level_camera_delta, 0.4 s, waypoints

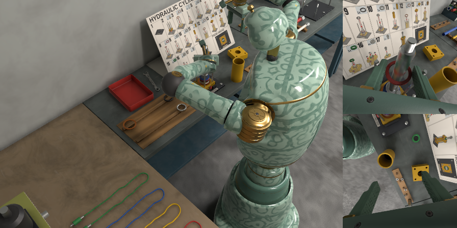R 277 973 1476, -1 100 0, -55 0 84, 80. L 124 1073 1366, 3 49 87, 100 0 -4, 48. Base. Camera 1271, -3 73 68, 100 4 0

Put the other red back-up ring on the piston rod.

R500500500 L500580500500500500490 B500500500
